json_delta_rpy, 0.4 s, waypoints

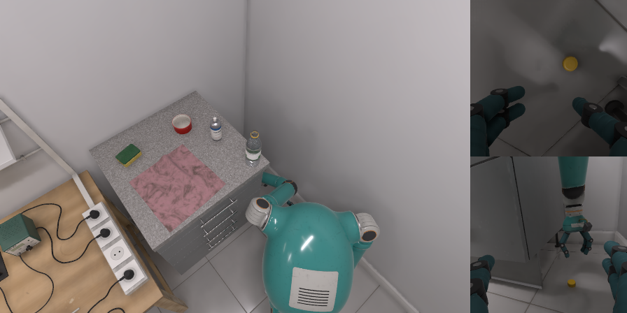R 367 53 241, 42 91 0, 91 -42 -5, 126, tips 0 -75 146, 12 74 147, -12 74 147. L 566 253 118, 4 3 -100, -98 18 -3, 57, tips 0 38 145, 12 -36 147, -12 -36 146. Camera -299 286 1925, 53 6 -85, 10 -99 -1

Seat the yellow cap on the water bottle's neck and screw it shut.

{"right": {"position": {"x": -0.7, "y": -0.1, "z": -0.2}, "rotation": {"roll": 0.0, "pitch": -0.2, "yaw": -0.3}, "thumb": {"thumb_x": 0.0, "thumb_y": 0.7, "thumb_z": 0.0}, "index": {"index_x": 0.0, "index_y": -0.7, "index_z": -0.1}, "middle": {"middle_x": 0.0, "middle_y": -0.6, "middle_z": -0.3}}, "left": {"position": {"x": -44.0, "y": -22.6, "z": -54.0}, "rotation": {"roll": -2.0, "pitch": 1.8, "yaw": 7.6}, "thumb": {"thumb_x": 0.0, "thumb_y": 0.3, "thumb_z": 0.0}, "index": {"index_x": 0.0, "index_y": -0.3, "index_z": 0.0}, "middle": {"middle_x": 0.0, "middle_y": -0.3, "middle_z": 0.0}}}
